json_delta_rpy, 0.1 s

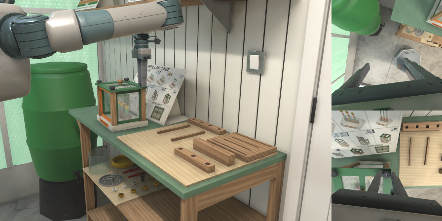R 640 -206 211, 0 0 -100, -58 -81 0, 35. L 397 420 338, 0 0 -100, 0 -100 0, 128. Base. Camera -484 -1012 456, 83 50 -26, 52 -86 0

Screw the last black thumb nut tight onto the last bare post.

{"right": {"position": {"x": -0.8, "y": 0.2, "z": 0.2}, "rotation": {"roll": 0.0, "pitch": 0.0, "yaw": 2.4}}}
